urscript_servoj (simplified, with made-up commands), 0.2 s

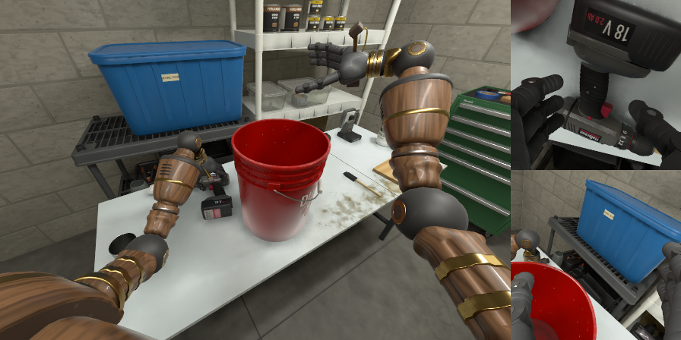R joints 77 -5 53 70 -84 16, 757 38 1289, 21 96 -18, 90 -12 43, 126, tips 0 -75 145, 23 74 147, 0 74 147, -23 74 147. L joints 40 18 79 23 -105 -51, 684 352 860, 25 -11 -96, -62 75 -25, 67, tips 0 44 145, 23 -41 147, 0 -41 147, -23 -41 147. Torso joints 674. Head 15 38. Camera 134 23 1411, 76 21 -61, 26 -97 0
right: servoj([1.3443, -0.0865, 0.9196, 1.2224, -1.4722, 0.2849])
right: rq_move(0)
right: set_thumb([0.000, -0.075, 0.145])
right: set_index([0.023, 0.074, 0.147])
right: set_middle([0.000, 0.074, 0.147])
right: set_ring([-0.023, 0.074, 0.147])
left: servoj([0.6961, 0.3155, 1.3724, 0.4094, -1.8244, -0.8846])
left: rq_move(120)
left: set_thumb([0.000, 0.044, 0.145])
left: set_index([0.023, -0.041, 0.147])
left: set_middle([0.000, -0.041, 0.147])
left: set_ring([-0.023, -0.041, 0.147])
set_torso([0.674])
set_head([0.2631, 0.6619])

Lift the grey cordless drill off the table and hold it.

right: servoj([1.3460, -0.0856, 0.9143, 1.2236, -1.4713, 0.2819])
left: servoj([0.7104, 0.3034, 1.3433, 0.3847, -1.8262, -0.8959])
left: rq_move(119)
left: set_thumb([0.000, 0.043, 0.145])
